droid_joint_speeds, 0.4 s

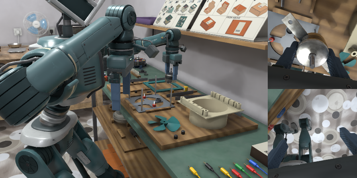R joints 113 68 -75 126 -60 113 -115, 300 -268 1100, 0 0 -100, 0 -100 0, 110. L joints 80 68 -64 108 -88 108 75, 416 340 996, 0 0 -100, 57 -82 0, 59. Torso joints 351. Base. Camera 441 -858 1333, -17 93 -33, 98 18 1

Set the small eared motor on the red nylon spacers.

[0.00, 0.00, 0.00, 0.00, 0.00, 0.00, 0.00, 0.00, -0.16, 0.39, 0.02, 0.44, 0.09, -0.18, 0.74, 0.55, 0.000, 0.000, 0.000, 0.000]
